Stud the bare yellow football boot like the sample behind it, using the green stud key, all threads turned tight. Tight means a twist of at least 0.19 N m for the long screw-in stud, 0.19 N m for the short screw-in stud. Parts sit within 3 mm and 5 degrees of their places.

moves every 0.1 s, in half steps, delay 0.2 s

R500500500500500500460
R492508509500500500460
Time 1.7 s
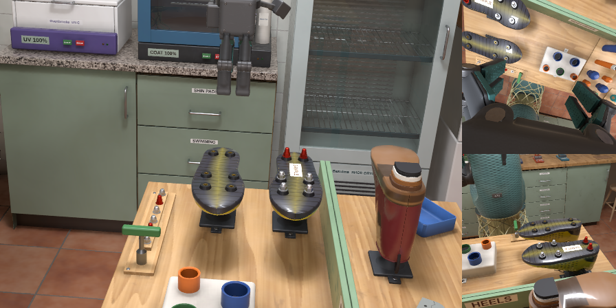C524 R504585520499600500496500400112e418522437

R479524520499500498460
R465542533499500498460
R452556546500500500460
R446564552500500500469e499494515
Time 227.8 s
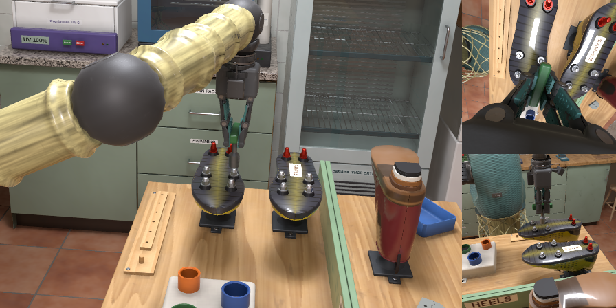C524 R507626564500600500600500498015e467570452

R499500484498398501500e513536483
R497500484500400500500e511534484
R497500484499400498500e509532482
R497500484499400498500e509532484
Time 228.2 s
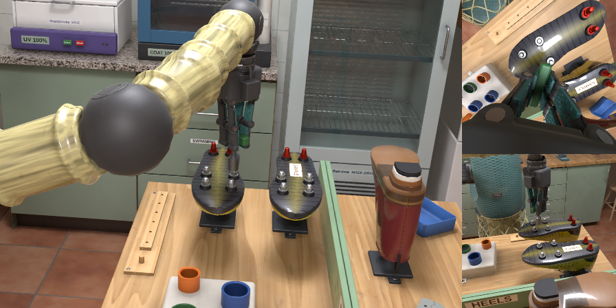C524 R507626561500600500573500569015e470578447

R497502486498400501500e511534488
R498506488498400501500e511536490
R500514494500400500500e510534492
R499520498500406500500e509532497
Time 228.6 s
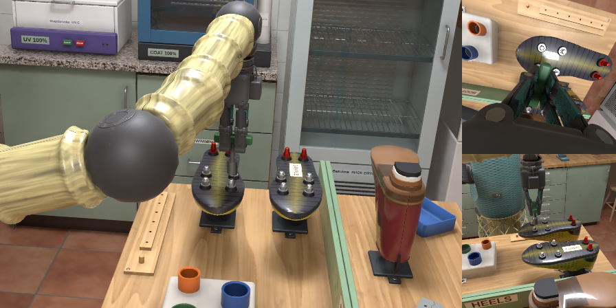C524 R506627557500600500504500600015e472585443

R500522500498442501500e508528499
R500520500
R498516501500498500500
R498510501
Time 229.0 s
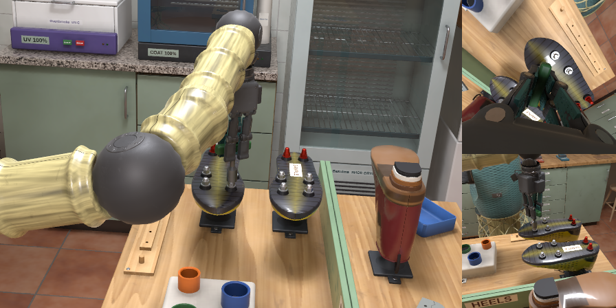C524 R506631557500600500452500588015e474593442

hold
R500502500500500500500
hold
hold
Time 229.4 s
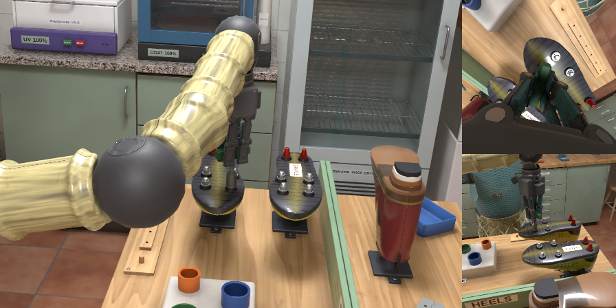C524 R506633557500600500452500588015e474594442

R501498502500544500500e498492501
R501498502500588500500
R500498500500602500500e491472499
R500498500501604497500
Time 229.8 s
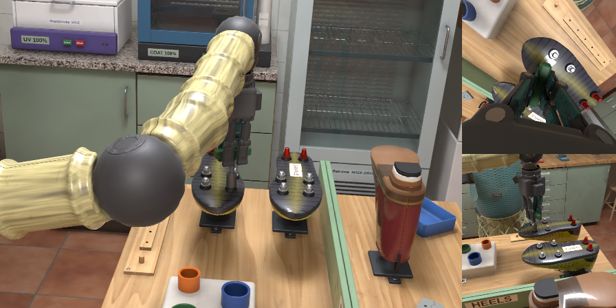C524 R506633557500600500473500596015e474593442

R500498500502604499500e489470499
R500498500500604500500e490472501
R500498500500604500500
R500498500500604500500e486462503
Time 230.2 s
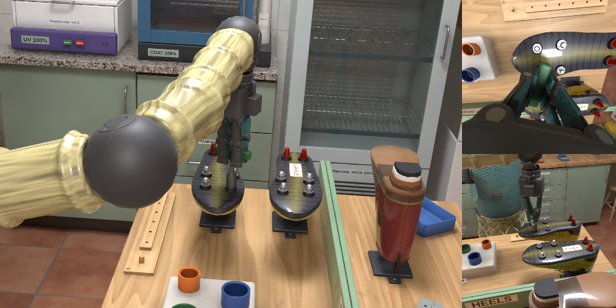C524 R506633557500600500550500587015e472587442

R500498500500604500500e489468504
R500500500500606500500e487468504
R500498500500606500500
R500498500500604500500e484462508
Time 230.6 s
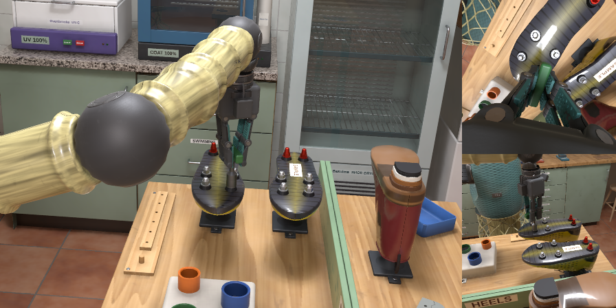C524 R506633557500600500597500525015e469579442

R500498500500604500500e485464507
R500500500500604500500e482460510
R500500500500604500500e480458511
R500498500500604500500e479458513
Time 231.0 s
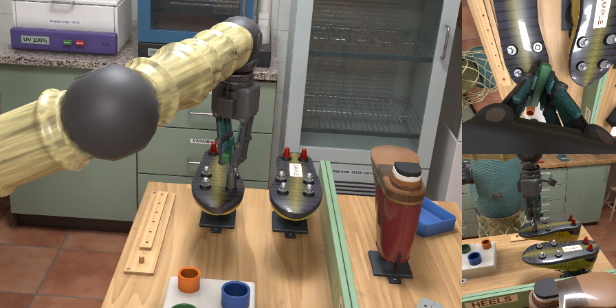C524 R506633557500600500585500448015e466571443

R500498500500604500500e478456516
R500498500500602500500e476456517
R500498500499582498500
R500498500499562498500e485472511
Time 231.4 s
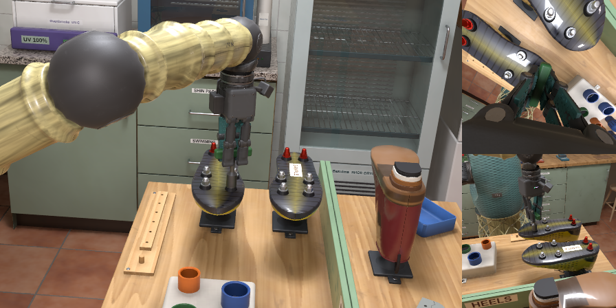C524 R506633557500600500522500402015e461562446

R502498499500546500500
R502498499500534500500
R500498500499530498500
R500498500499530498500e492488507
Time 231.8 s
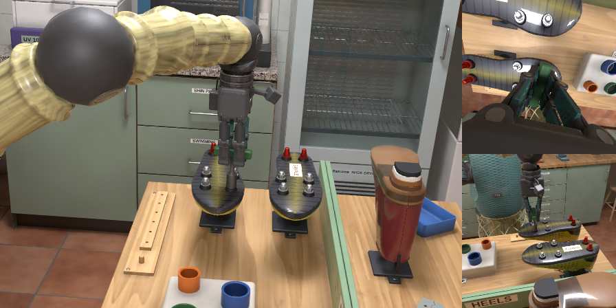C524 R506633556499600500478500403015e458556448

R502498499500530500500
R502498499500528500500
R500498500499522498500
R500500500500496500500
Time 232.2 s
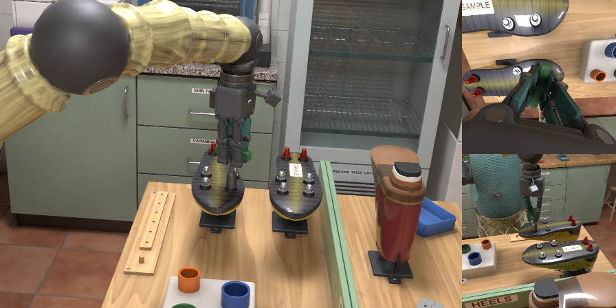C524 R506633557500600500457500410015e456553450

hold
hold
hold
hold
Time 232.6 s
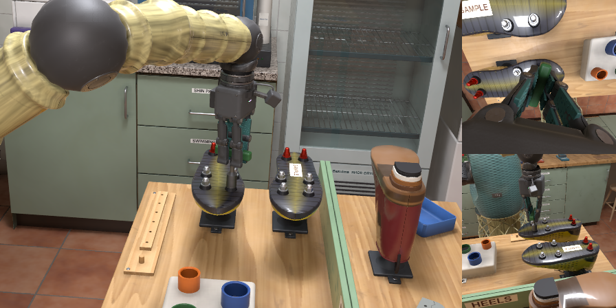C524 R506633556499600500456500410015e456552450

R500488500
R498474501e496494499
R498458501499498498500e491490499
R493452498499494498500e487484494
R462458487500490500500e480480477
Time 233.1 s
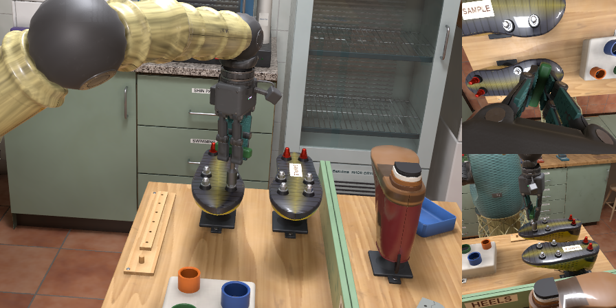C524 R506631557499600500456500410015e455551450

R430474475498488501500e471476459
R413486468500486500500e468478450
R409494467500486500500e469480445
R406500466499486503500e469484447
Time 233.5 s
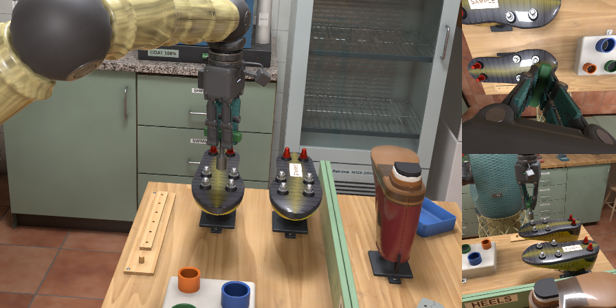C524 R498623554501600500462500407015e450547445

R404502467499486503500e468486450
R404508467501486502500e471490451
R411518469501486502500e477496457
R433546476499486503500e496510470
